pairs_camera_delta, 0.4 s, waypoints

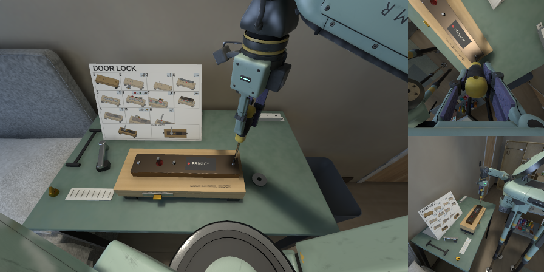R 90 -32 360, 0 67 74, 62 -58 52, 31. Base. Head 22 48. Camera 534, 0 -67 -74

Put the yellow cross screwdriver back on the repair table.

position x=+59 y=+26 z=-8 rotation rx=+0.7 ry=-4.6 rz=-1.2 grip=-31 | base forward=+0 left=+0 turn_left=+0.0 | head pan=-0.2 tilt=-0.1
